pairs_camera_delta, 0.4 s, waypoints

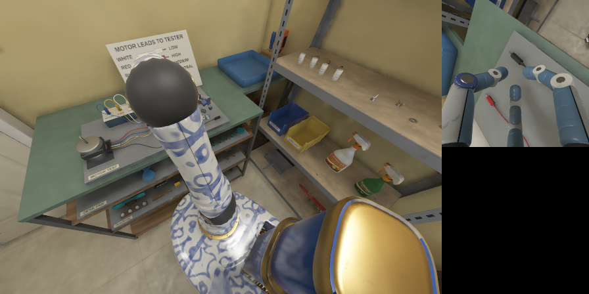R -65 -167 688, 57 16 81, -64 70 31, 25, tips 0 -21 147, 18 10 147, -18 10 147. Camera 552, 0 -59 -81

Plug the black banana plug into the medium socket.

position x=+43 y=+12 z=+61 rotation rx=+0.0 ry=+0.1 rz=+0.0 thumb thumb_x=+0 thumb_y=-1 thumb_z=+1 index index_x=+1 index_y=+0 index_z=+0 middle middle_x=-1 middle_y=+0 middle_z=+0
